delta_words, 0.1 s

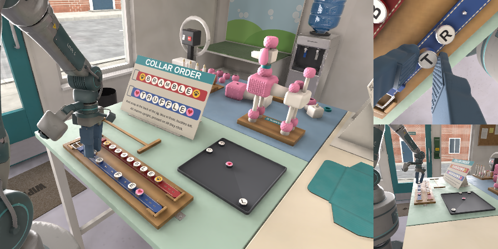R -296 503 665, -4 99 -16, -23 -16 -96, 22. Base. Camera 1370, 2 50 87, 100 -4 0

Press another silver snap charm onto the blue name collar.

R right 1 down 6 near 1 tipnear 2 ccw 1 tipleft 1 close 10 B500500500
